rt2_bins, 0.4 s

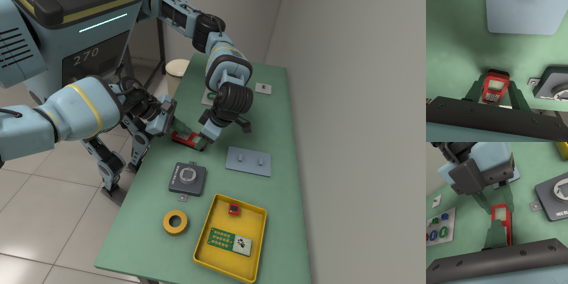R 488 -45 815, 57 45 -69, 34 -89 -30, 0. L 538 -30 789, -37 -5 -93, 14 -99 -1, 50. Base. Camera 760 -445 1313, -27 61 -75, 87 49 9

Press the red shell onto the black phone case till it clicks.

0 135 134 122 128 128 128 255 128 128 126 128 128 128 153 128 128 128
